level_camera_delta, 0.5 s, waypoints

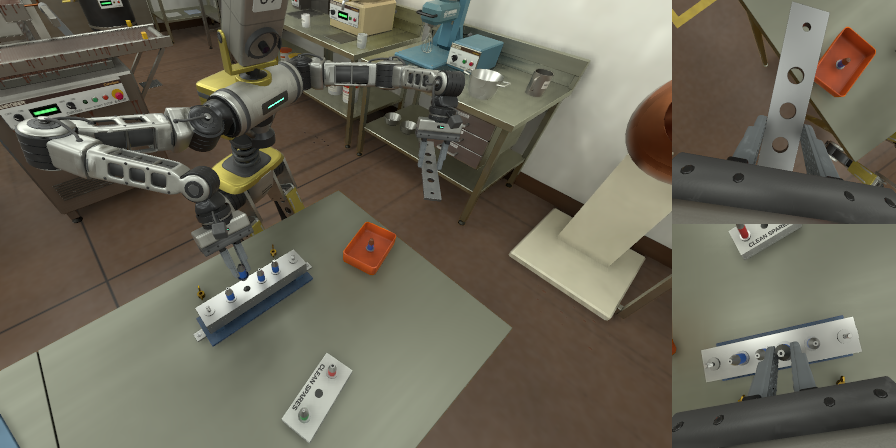R -193 594 411, 28 90 -34, -76 0 -65, 17. L 290 517 732, -4 95 -31, -99 0 14, 43. Base. Camera 741, 3 73 68, 100 -4 0

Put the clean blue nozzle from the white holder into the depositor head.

R509499501500498500493 L497499494500501500491 B500500485
